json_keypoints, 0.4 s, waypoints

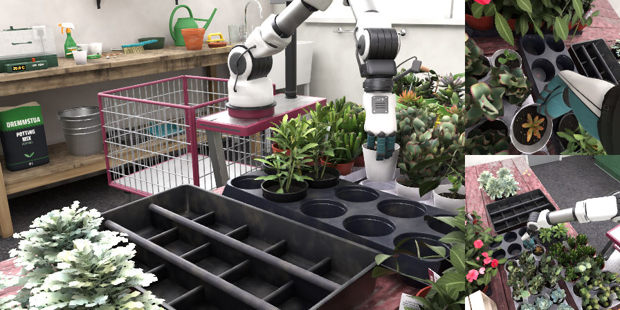R 879 -413 143, -16 35 -92, 43 -82 -38, 0, tips 14 41 124, 23 52 124, 6 53 124, -10 43 56. Camera 1301 -1452 492, -61 73 -30, 78 63 -4
{"arm": {"points": [898.4, -455.3, 254.2, 874.3, -405.3, 147.3, 882.9, -421.6, 139.6], "thumb": [14.5, 40.8, 123.7], "index": [23.0, 52.4, 124.4], "middle": [5.5, 53.2, 124.5], "ring": [-10.3, 43.4, 56.1]}}

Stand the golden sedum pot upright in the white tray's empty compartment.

{"arm": {"points": [900.6, -454.8, 222.3, 876.4, -404.7, 115.5, 885.0, -421.0, 107.7], "thumb": [16.3, 62.2, 113.8], "index": [21.0, 43.0, 120.3], "middle": [5.0, 42.9, 119.1]}}
